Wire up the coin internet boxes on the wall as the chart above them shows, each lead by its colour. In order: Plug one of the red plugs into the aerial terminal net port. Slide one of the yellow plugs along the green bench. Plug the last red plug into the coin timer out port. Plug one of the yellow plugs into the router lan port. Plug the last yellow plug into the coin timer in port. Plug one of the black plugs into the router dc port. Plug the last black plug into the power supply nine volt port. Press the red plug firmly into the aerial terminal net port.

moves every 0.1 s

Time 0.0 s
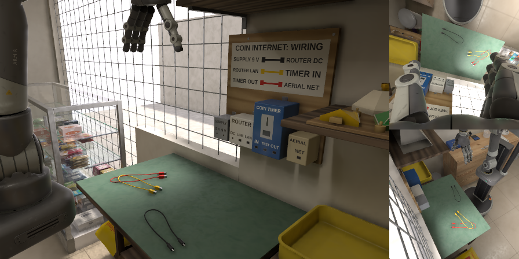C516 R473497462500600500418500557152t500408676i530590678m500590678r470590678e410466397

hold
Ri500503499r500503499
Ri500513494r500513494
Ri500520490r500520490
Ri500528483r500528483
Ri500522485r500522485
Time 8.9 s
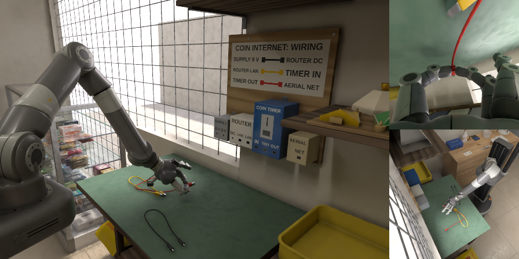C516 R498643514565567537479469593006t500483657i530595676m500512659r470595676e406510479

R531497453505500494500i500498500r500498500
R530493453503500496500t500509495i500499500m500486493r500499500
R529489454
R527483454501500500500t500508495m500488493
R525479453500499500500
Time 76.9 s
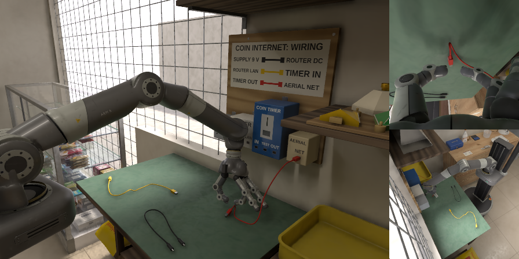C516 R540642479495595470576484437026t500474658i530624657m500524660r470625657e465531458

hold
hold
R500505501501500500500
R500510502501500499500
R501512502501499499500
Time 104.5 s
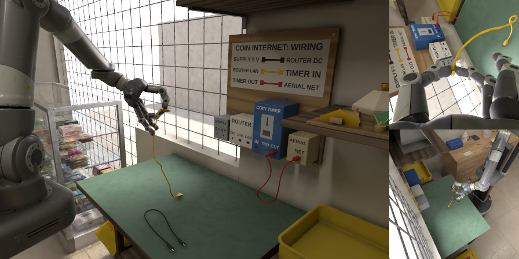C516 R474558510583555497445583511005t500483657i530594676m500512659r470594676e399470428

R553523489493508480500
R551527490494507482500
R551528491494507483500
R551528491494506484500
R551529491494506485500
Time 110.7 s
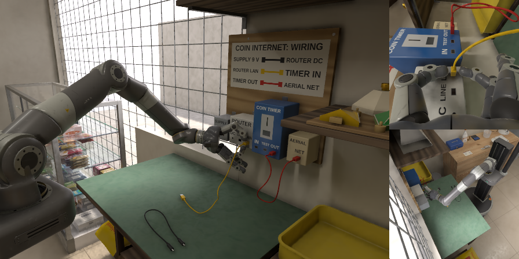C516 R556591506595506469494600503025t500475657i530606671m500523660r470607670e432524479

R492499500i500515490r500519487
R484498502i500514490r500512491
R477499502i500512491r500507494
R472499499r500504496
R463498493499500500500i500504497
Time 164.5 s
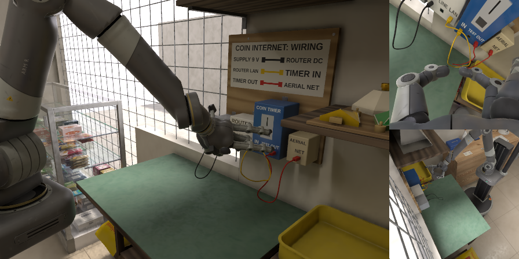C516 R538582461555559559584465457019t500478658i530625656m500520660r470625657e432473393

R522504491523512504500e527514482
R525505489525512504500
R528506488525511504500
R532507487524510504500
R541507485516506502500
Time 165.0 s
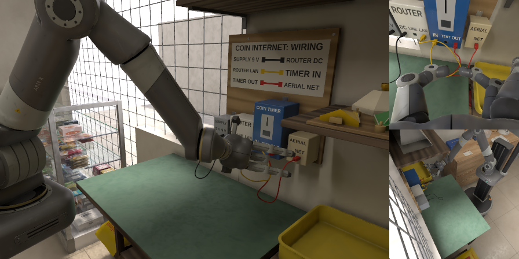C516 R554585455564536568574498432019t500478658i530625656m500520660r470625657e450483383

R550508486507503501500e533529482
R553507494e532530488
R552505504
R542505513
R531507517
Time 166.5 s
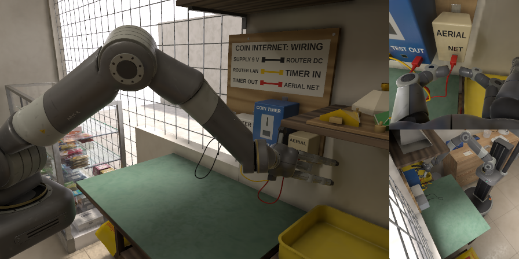C516 R588592462565534568573500431019t500478658i530625656m500520660r470625657e474506383

hold
hold
hold
hold
hold
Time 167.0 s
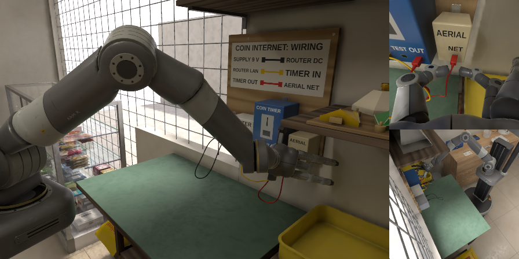C516 R588592462565534568573500431019t500478658i530625656m500520660r470625657e474506383

hold
hold
hold
Rt500501500
R501500501t500505500m500496501
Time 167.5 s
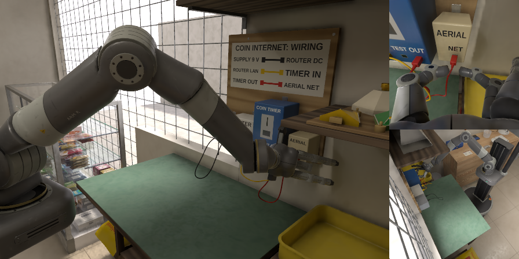C516 R588592462565534568573500431019t500478658i530625656m500520660r470625657e474506383

R502500503
R502500504t500505500m500495500
R502500503t500504500m500495500e502503498
R501500502t500503500
R501500501t500501499i500499501m500496498r500499501
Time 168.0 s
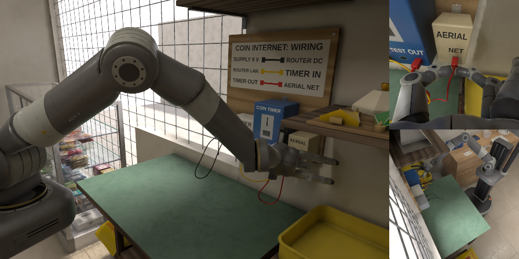C516 R589592463565534568573500431006t500484658i530625656m500513660r470625657e474507383

R501500501t500506496i500496504m500489494r500494505
R502500502t500501499i500499501m500497499r500499501
R502499502t500504498i500495505m500493497r500495504
R502499503t500504498i500492506m500492496r500492506
R503499504r500492506
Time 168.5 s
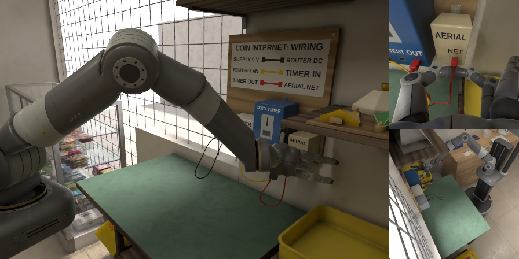C516 R590592464565534568572500431001t500485656i530617663m500510658r470617663e475507383

R504500505i500490508m500493497r500492506
R504500506i500495503m500494498r500492505
R504499506t500503500i500498501r500492505
R504499507i500499501r500492505
R504500507i500495503r500492505
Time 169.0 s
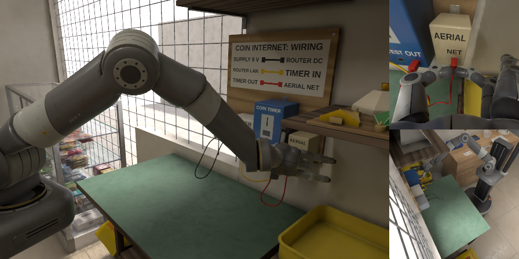C516 R590592464565534568572500431001t500486656i530609669m500510658r470607670e475508384

R505500507r500492505
Rt500503500i500497502m500493498r500492504
Ri500497502r500494503
Rt500504499m500492497
Ri500499500r500497501
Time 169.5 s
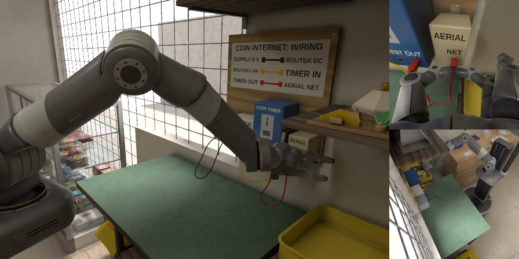C516 R591592464565534568572500431001t500485655i530603673m500510658r470596676e475508384

hold
Rt500505499m500491497
R504500507t500503500i500503498m500494498r500504498
R503500506t500497501i500511493m500502500r500515492
R502500504t500491503i500516489m500511502r500525485
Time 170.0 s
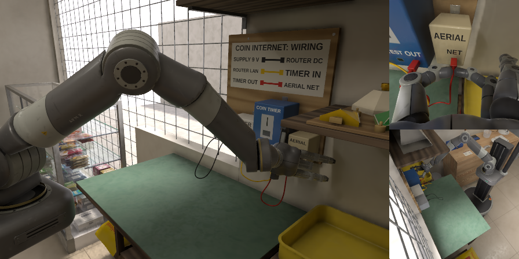C516 R591592464565534568572500431002t500485655i530609669m500511657r470603672e475508384

R501500503t500489504i500515489m500513503
Rt500488505i500512490m500514504r500515489
R500500502t500489504m500508502r500509493
Rm500502500
R499500500t500499500
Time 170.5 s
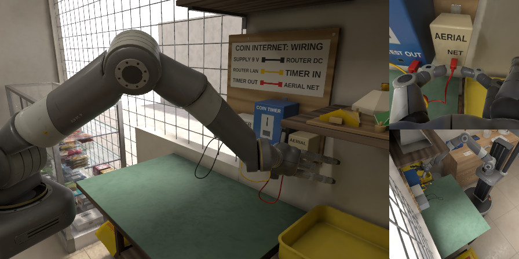C516 R591592464564534568573500431029t500472659i530624657m500524660r470625657e475508384

R496497496t500502499
R493494492
R488491488
R483490485
R476489481
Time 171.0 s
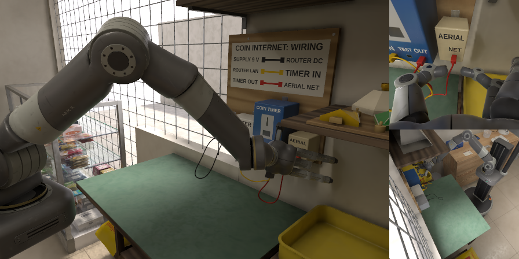C516 R586589459565534568572500431027t500474658i530624657m500524660r470625657e471502381

R467490478e476478486
R460493478
R456496481
R454499485
R454500487
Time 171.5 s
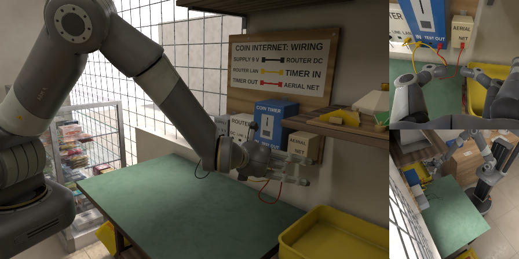C516 R564585448565534568572500431026t500474658i530624657m500524660r470625657e456489377

R455500489e476483496
R458500491
R467501493
R477501496
R487501498
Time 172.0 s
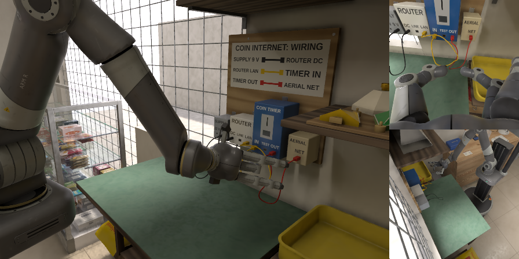C516 R543585443565534568572500431026t500474658i530624657m500524660r470625657e444481377

R495500499
hold
hold
hold
hold
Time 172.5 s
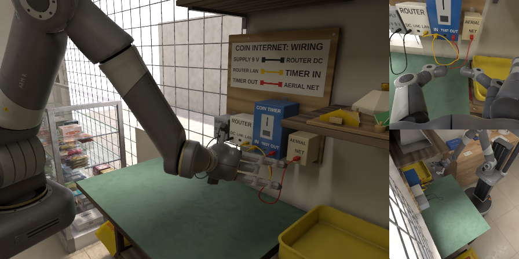C516 R542585443565534568573500431026t500474658i530624657m500524660r470625657e444481377

hold
hold
hold
hold
hold
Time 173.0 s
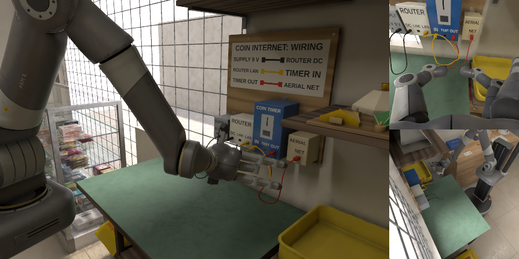C516 R542585443565534568573500431026t500474658i530624657m500524660r470625657e444481377

done
